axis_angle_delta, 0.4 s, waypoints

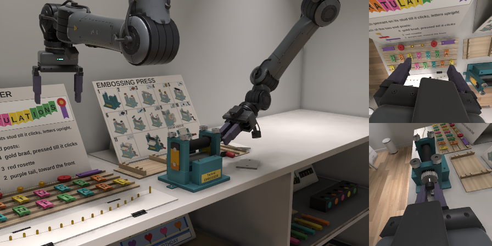R 192 -190 105, 0 87 -50, 100 0 0, 21. L 400 246 253, 10 0 -99, -29 -96 -3, 94. Base. Camera -635 790 413, 70 -69 -20, -70 -71 1

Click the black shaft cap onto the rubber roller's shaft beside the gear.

right position: 0.1 1.0 0.0; gripper: 0.0
left position: 0.0 0.1 0.0
base: 0.0 0.0 0.0
